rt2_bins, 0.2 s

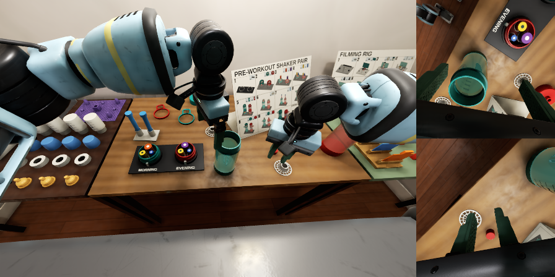R 393 -231 149, 0 1 -100, 50 87 0, 29. L 450 -22 223, -1 1 -100, 94 34 0, 110. Base. Camera 175 -4 518, 63 -4 -77, -6 -100 0

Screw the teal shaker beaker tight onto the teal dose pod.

0 153 103 124 128 128 128 189 127 98 128 127 128 129 0 128 128 128
